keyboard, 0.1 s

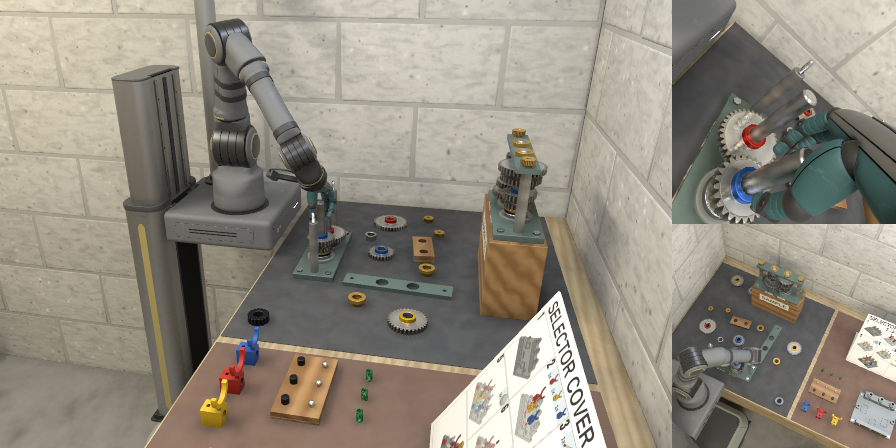R -36 535 1224, 0 100 0, 50 0 87, 39, tips 13 13 104, 20 65 105, 5 65 105. Base. Camera 1478, 0 41 91, 100 0 0

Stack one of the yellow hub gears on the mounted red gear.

> r12
